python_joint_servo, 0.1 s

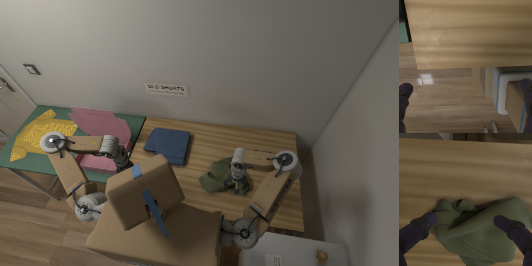R joints 107 34 -123 118 -63 2 81, 334 -254 990, 0 0 -100, 0 100 0, 70, tips 0 -44 146, 0 43 147. L joints 121 50 -117 138 -74 11 -95, 278 301 1070, 0 0 -100, 0 -100 0, 126, tips 0 75 146, 0 -74 147. Torso joints 614. Base. Camera -173 -202 2144, 58 14 -80, 18 -98 -5
right.servo_j([1.865, 0.593, -2.145, 2.063, -1.100, 0.026, 1.405])
right.gripper.move(0.070)
right.move_thumb(0.000, -0.044, 0.146)
right.move_index(0.000, 0.043, 0.147)
left.servo_j([2.115, 0.869, -2.035, 2.404, -1.292, 0.198, -1.657])
left.gripper.move(0.126)
left.move_thumb(0.000, 0.075, 0.146)
left.move_index(0.000, -0.074, 0.147)
torso.move(0.614)
base.move(0.000, 0.000, 0.000)

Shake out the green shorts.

right.servo_j([1.832, 0.668, -2.185, 2.046, -1.079, -0.021, 1.310])
left.servo_j([2.115, 0.868, -2.035, 2.404, -1.293, 0.198, -1.657])
